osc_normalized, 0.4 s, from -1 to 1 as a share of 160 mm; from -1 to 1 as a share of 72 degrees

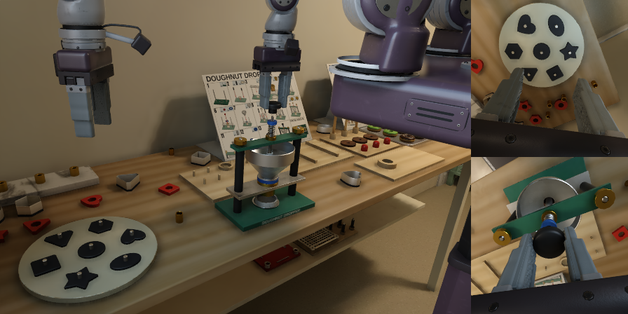R 326 82 280, 0 0 -100, 41 91 0, 36. L 404 476 290, 0 0 -100, -65 76 0, 60. Base. Camera -169 740 480, 63 -68 -38, -72 -69 3

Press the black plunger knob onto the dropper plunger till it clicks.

[-0.001, -0.002, -0.063, 0.000, 0.000, 0.000, 0.44, 0.000, 0.000, 0.000, 0.000, 0.000, 0.000, -0.28, 0.000, 0.000, 0.000]
